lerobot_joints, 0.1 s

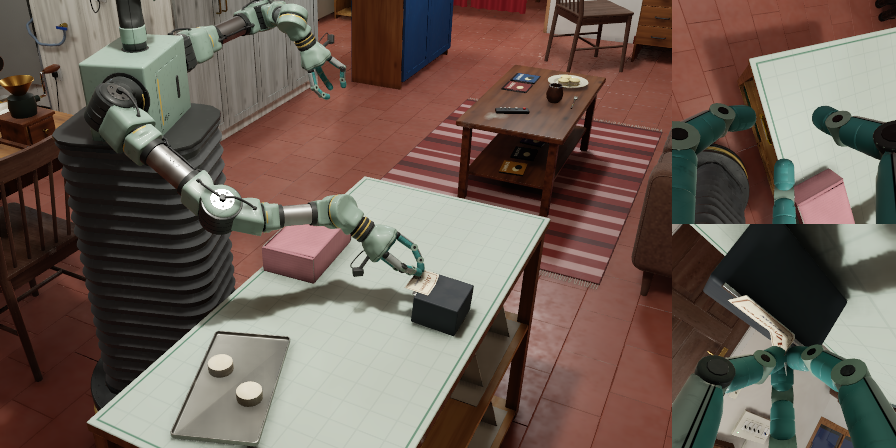R joints 57 24 -62 59 29 -50 -30, 789 -251 105, 82 -7 -57, 1 99 -12, 0, tips 0 -6 145, 6 6 147, -6 2 146. L joints 102 66 -86 128 -142 113 22, 476 344 335, 45 13 -88, 89 -4 45, 50, tips 0 33 146, 29 -16 147, -29 -17 147. Torso joints 415. Base. Camera 874 -1741 1097, -16 85 -50, 98 18 -1
{"right_j1.pos": 57.1, "right_j2.pos": 24.3, "right_j3.pos": -62.3, "right_j4.pos": 58.7, "right_j5.pos": 28.8, "right_j6.pos": -49.5, "right_j7.pos": -30.5, "right_grip.pos": 0, "right_thumb_x.pos": 0.0, "right_thumb_y.pos": -6.0, "right_thumb_z.pos": 145.2, "right_index_x.pos": 5.7, "right_index_y.pos": 6.4, "right_index_z.pos": 147.0, "right_middle_x.pos": -6.0, "right_middle_y.pos": 1.8, "right_middle_z.pos": 146.0, "left_j1.pos": 101.7, "left_j2.pos": 66.4, "left_j3.pos": -85.8, "left_j4.pos": 127.6, "left_j5.pos": -142.1, "left_j6.pos": 113.4, "left_j7.pos": 22.0, "left_grip.pos": 35, "left_thumb_x.pos": 0.0, "left_thumb_y.pos": 33.2, "left_thumb_z.pos": 146.3, "left_index_x.pos": 28.7, "left_index_y.pos": -16.5, "left_index_z.pos": 146.8, "left_middle_x.pos": -28.9, "left_middle_y.pos": -16.5, "left_middle_z.pos": 146.8, "t1.pos": 414.6, "forward.pos": 0.0, "left.pos": 0.0, "turn_left.pos": 0.0}

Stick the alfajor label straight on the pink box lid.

{"right_j1.pos": 56.9, "right_j2.pos": 25.4, "right_j3.pos": -61.5, "right_j4.pos": 58.9, "right_j5.pos": 28.7, "right_j6.pos": -47.7, "right_j7.pos": -30.2, "right_grip.pos": 16, "right_thumb_x.pos": 0.0, "right_thumb_y.pos": 12.2, "right_thumb_z.pos": 132.7, "right_index_x.pos": -19.7, "right_index_y.pos": -11.6, "right_index_z.pos": 124.8, "right_middle_x.pos": 20.2, "right_middle_y.pos": -12.0, "right_middle_z.pos": 125.0, "left_j1.pos": 101.7, "left_j2.pos": 66.3, "left_j3.pos": -85.8, "left_j4.pos": 127.6, "left_j5.pos": -142.1, "left_j6.pos": 113.4, "left_j7.pos": 22.0, "left_grip.pos": 36, "left_thumb_x.pos": 0.0, "left_thumb_y.pos": 32.5, "left_thumb_z.pos": 146.4, "left_index_x.pos": 28.4, "left_index_y.pos": -16.9, "left_index_z.pos": 146.7, "left_middle_x.pos": -29.0, "left_middle_y.pos": -16.5, "left_middle_z.pos": 146.8, "t1.pos": 414.7, "forward.pos": 0.1, "left.pos": 0.0, "turn_left.pos": 0.0}
